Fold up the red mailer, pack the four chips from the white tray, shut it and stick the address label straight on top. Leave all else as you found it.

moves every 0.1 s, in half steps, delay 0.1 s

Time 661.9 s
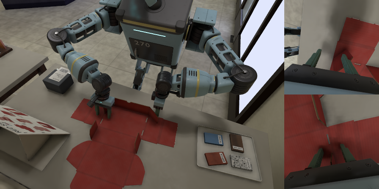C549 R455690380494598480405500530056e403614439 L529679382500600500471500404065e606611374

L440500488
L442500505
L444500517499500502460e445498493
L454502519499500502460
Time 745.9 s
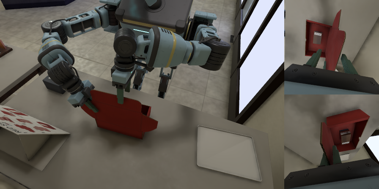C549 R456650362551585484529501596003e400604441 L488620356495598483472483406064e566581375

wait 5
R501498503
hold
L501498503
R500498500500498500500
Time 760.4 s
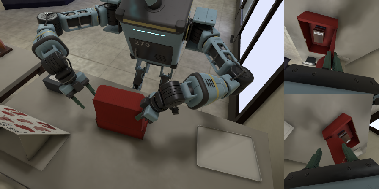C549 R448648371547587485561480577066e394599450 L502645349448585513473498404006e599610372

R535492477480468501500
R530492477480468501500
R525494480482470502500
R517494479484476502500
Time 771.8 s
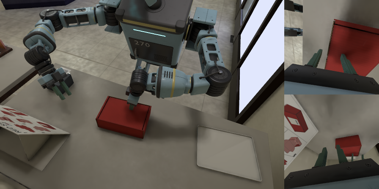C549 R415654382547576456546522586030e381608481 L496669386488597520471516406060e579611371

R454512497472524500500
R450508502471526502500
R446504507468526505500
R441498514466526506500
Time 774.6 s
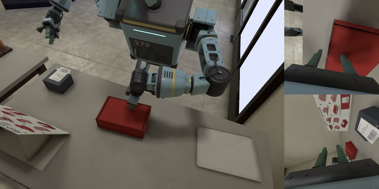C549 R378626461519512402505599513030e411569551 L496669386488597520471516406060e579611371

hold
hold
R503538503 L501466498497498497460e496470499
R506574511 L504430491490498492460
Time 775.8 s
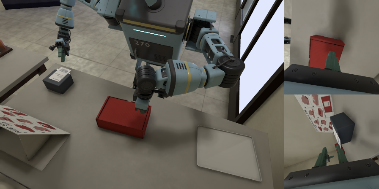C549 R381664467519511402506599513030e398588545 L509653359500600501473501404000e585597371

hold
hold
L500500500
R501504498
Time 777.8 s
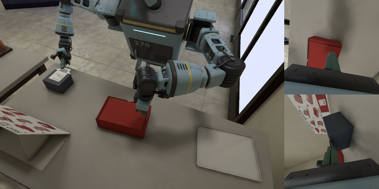C549 R384671454518511402505599512000e392597538 L510653358500600500473500404000e585597371

hold
R499464508
R503424510
R527418498
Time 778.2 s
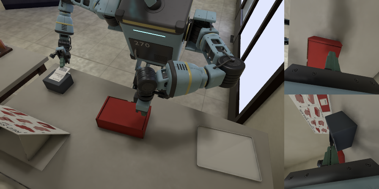C549 R383666454518511402506599512000e393595539 L509653358500600501473501404000e585597371

R554438472
R571466450e514494518
R577488440500498500500e500516506
R580496437500496500500e490528494
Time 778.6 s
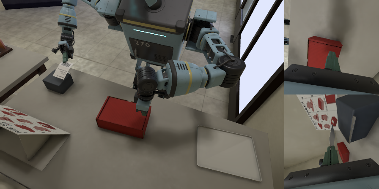C549 R395655447518512402506599513000e399588547 L510653358500600500473500404000e585597371

R582498438502496501500
R582498438500496500500
R582498438500494500500
R582498438
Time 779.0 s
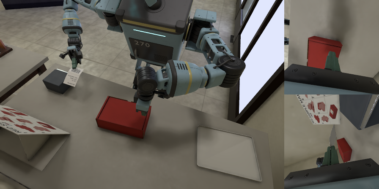C549 R413655434521512403505599513000e396595544 L510653358500600500473500404000e585597371

R582498438502496501500
R582498438500494500500
R582498438500494500500
R582498438500496500500
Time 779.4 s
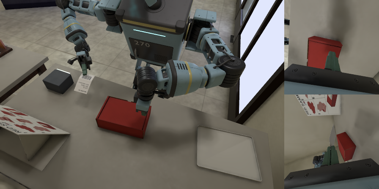C549 R431654420525512404505599514000e388604532 L510653358500600500473500404000e585597371

R582498438500496500500
R580500439e473530371
R580498439502496501500e487526364
R580498437
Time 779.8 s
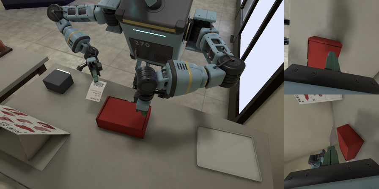C549 R448654407527512405505599514000e381612507 L509653358500600500473500404000e585597371

R580500437500496500500
R582498438500496500500
R582498438
R582498438e546518372
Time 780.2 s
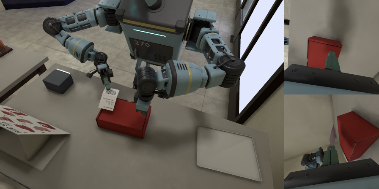C549 R466654393530513406504599515000e383618478 L509653358500600500473500404000e585597371

R576498442e548512388
R546498464e532506433
R515500489
R500500500
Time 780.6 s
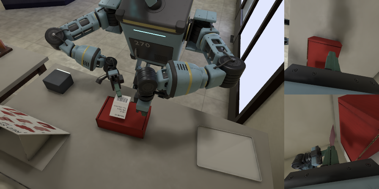C549 R479654383530513406504599515000e393621455 L510653358500600501473501404000e585597371

hold
R500502500503498499500 L496502500
R500518500512500496500 L466506504
R499532502519500495500 L432510510
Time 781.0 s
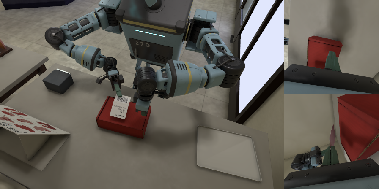C549 R479654383531515406504598517000e393621455 L509653358500600500473500404000e585597371

R499534504515500495500 L412512515
R500530506 L413514513e412502511
R502528507 L420520514
R502526505 L426530514
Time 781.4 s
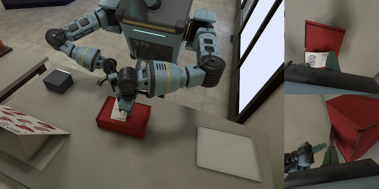C549 R479661384531522407507597525000e393622455 L491656360500600501473501404000e568598372

R502530505 L437550512
R502526505 L453562510
R500516504 L476552508
L492532503
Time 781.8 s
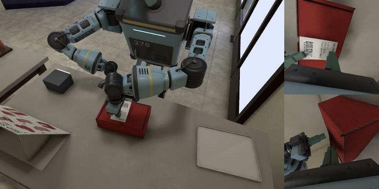C549 R479667385531522407507597525000e394626456 L479667363501600501473501404000e554604375

L500518500
L500516500
L500514500
L500514500
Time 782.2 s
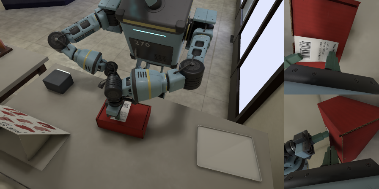C549 R479667385531522407507597525000e394626456 L478670363500600500473500404000e553607376

hold
hold
R500500500500500500510
R500500500500500500509
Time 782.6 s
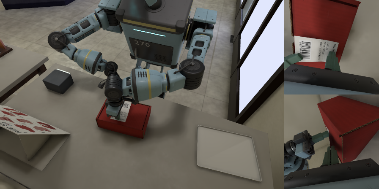C549 R479667385531522407507597525001e394626456 L478670363500600500473500404000e553607376

hold
L500514500
R495498513
R487492538
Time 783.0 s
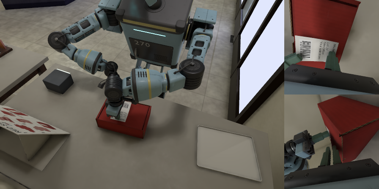C549 R479667386531522407507597525009e394626456 L478670363500600500473500404000e553607376

R470476544 L500506500
R449452532 L500494500
R432442521 L504486512500500500524
R421448521 L511488537
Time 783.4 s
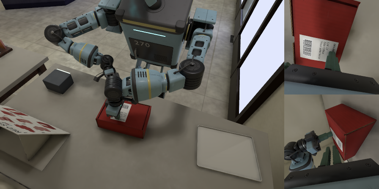C549 R471660393531522407507597525009e388622466 L478669363500600500473500404000e553606376

R420456523500500500535 L518496554
R426458518500498500500 L518498559
R449470510 L513502544
R475486503 L507508520
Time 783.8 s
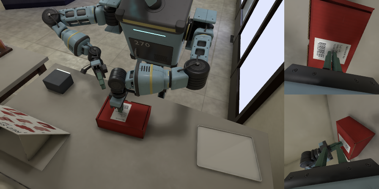C549 R455650398531522408507597525035e381611489 L481668374500600500473500404011e557605374

L502514505
L500514500
L500512500
L500510500
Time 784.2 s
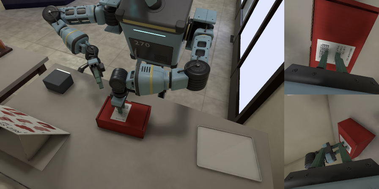C549 R454649398532522408507597525044e380610494 L482671375500600500473500404024e558606374

L500504500
L500490500
L500484500501500498540
L500488500500500500540
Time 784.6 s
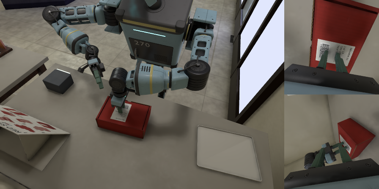C549 R454649398531522408507597525044e380610494 L482669375500600500473500404025e558606374

L500496500500500500538
hold
hold
hold
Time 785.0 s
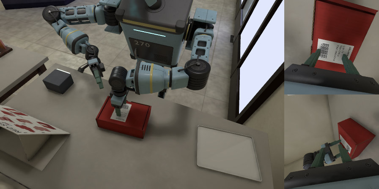C549 R454649398531522408507597525044e380610494 L482668375500600500473500404070e558605374

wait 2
L499504502
L499510502
L500512500
L501512498
L500512500
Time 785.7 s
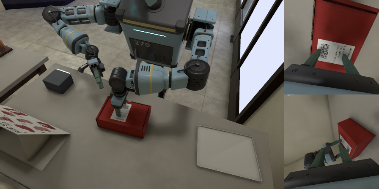C549 R454649398531522408507597525044e380610494 L482670375500600500473500404070e558606374

L500512500
L500506500
L500492500
L504462500
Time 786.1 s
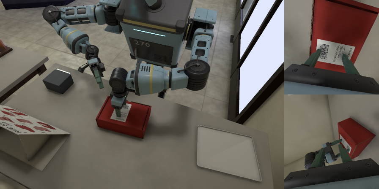C549 R454649398531522408507597525044e380610494 L482670375500600499473499404070e558606374

L510424497
L533416492e533450492
L567440481e568458486
L593466472
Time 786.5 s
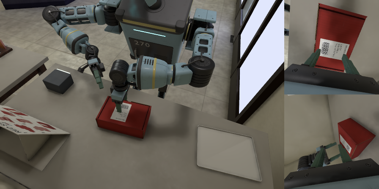C549 R454649398531522408507597525044e380610494 L485658375500600500473500404070e561599373

L602478469
L603480472
L603482472
L603482472
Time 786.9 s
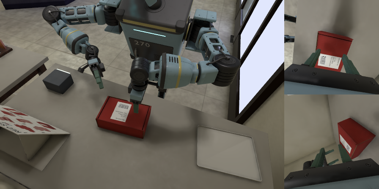C549 R454649398532522408507597525044e380610494 L506652369500600500473500404070e582595371

L602482471
L580486477
L539494489
hold
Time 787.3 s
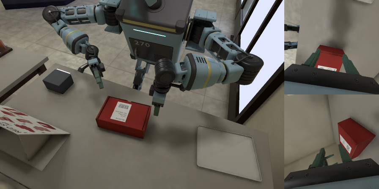C549 R454649398531522408507597525044e380610494 L527648363500600500473500404070e602595373

L498500499
hold
hold
hold
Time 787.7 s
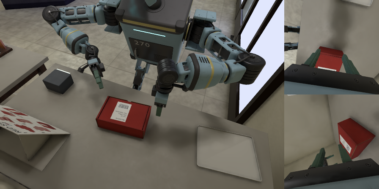C549 R453649398531522408507597525044e380610494 L528648363500600500473500404070e603595374

hold
hold
hold
hold
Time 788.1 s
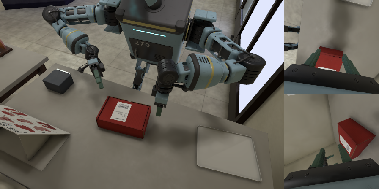C549 R454649398531522408507597525044e380610494 L528648363500600500473500404070e603595374

hold
hold
hold
hold
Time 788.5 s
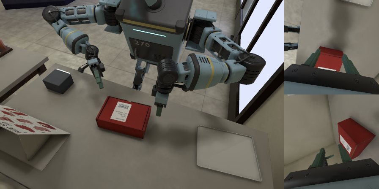C549 R454649398531522408507597525044e380610494 L528648363500600500473500404070e603595373

done
